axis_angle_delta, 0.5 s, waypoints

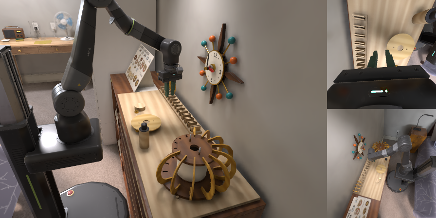R 528 20 214, 1 -5 -100, -97 -23 1, 23. Base. Camera 196 -855 655, 28 82 -49, 95 -31 4

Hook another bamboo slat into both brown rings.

position: 4.6 13.6 -0.1; rotation: 0.05 0.02 1.00 33.2
base: 0.0 0.0 0.0
